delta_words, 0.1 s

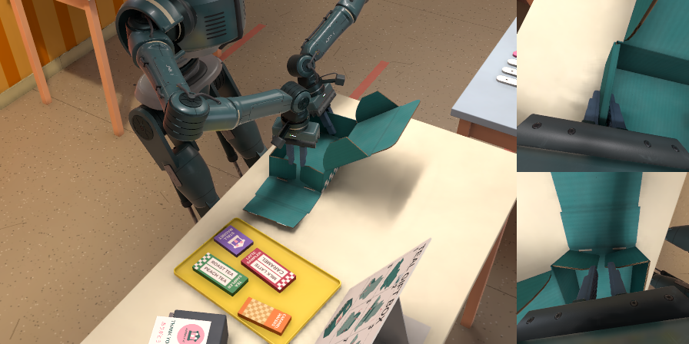R 66 1102 1244, 4 100 5, -95 3 32, 20. L 177 1149 1432, 44 87 -24, -48 0 -88, 12. Base. Camera 1179, -2 68 74, 100 3 0

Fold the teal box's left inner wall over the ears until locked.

R left 1 down 5 tipaway 0 open 1 L up 3 tipaway 0 close 4 B500500500
